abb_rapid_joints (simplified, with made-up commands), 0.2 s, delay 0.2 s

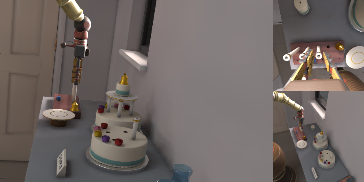R joints -6 13 27 93 0 46 28, 587 53 156, 0 -1 -100, -38 -92 1, 34. Torso joints 248. Base. Camera -105 -1398 509, 58 78 -22, 81 -56 15
MoveAbsJ [-5.5,13.1,27.1,93.4,-0.5,46.3,28.3], v10, fine, tool0;
g_MoveTo 34.0;
Set_torso [248.3];
Set_base [0.0,0.0,0.0];

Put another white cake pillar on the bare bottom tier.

MoveAbsJ [-5.5,13.3,27.2,93.4,-0.5,45.9,28.3], v10, fine, tool0;
g_MoveTo 11.0;
Set_base [0.0,-0.1,0.0];
